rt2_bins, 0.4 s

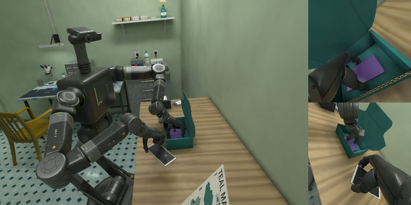R 405 -169 971, 1 2 -100, 62 79 2, 64, tips 15 7 125, 24 85 125, 7 86 125, -10 43 56, -22 41 51. L 473 77 868, 1 0 -100, -95 -31 -1, 73, tips 15 -2 125, 23 -89 126, 6 -91 125, -10 -40 64, -22 -40 58. Base. Camera 630 -824 1548, -27 86 -44, 96 26 -8

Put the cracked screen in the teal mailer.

0 128 128 128 128 128 128 125 128 128 128 128 128 128 128 128 128 128 128 128 128 128 128 128 127 137 128 128 128 26 127 149 127 129 117 126 128 117 128 128 128 130 128 128 130 128 128 128
